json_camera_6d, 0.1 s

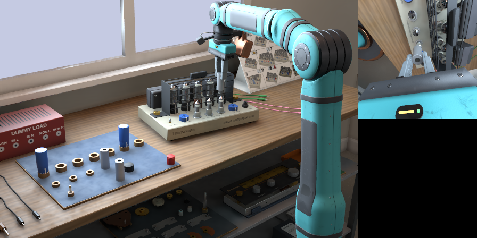R 153 -162 1782, -1 92 39, -48 -35 80, 26. Camera 762, 1 -92 -40
{"arm": {"position": [0.153, -0.162, 1.782], "rotation": [-0.875, 0.179, -0.449, -0.483, -0.349, 0.803], "gripper": 0.026}}

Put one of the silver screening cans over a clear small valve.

{"arm": {"position": [0.160, -0.147, 1.799], "rotation": [-0.876, 0.186, -0.446, -0.483, -0.353, 0.802], "gripper": 0.000}}
